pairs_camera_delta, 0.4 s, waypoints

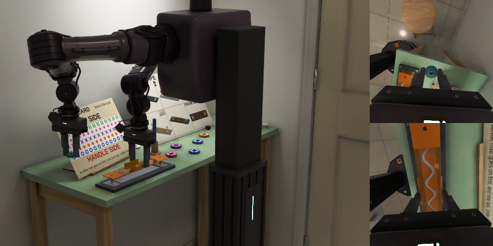R -161 139 2040, 0 96 27, -78 -17 60, 56. L -376 98 1890, 0 96 27, -89 -12 44, 31. Base. Camera 732, 0 -96 -27

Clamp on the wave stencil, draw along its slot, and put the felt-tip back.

R: position x=+0 y=+5 z=+1 rotation rx=+0.0 ry=-0.2 rz=-0.1 grip=-6 | L: position x=+0 y=+0 z=+0 grip=-6 | base forward=+0 left=+0 turn_left=+0.0
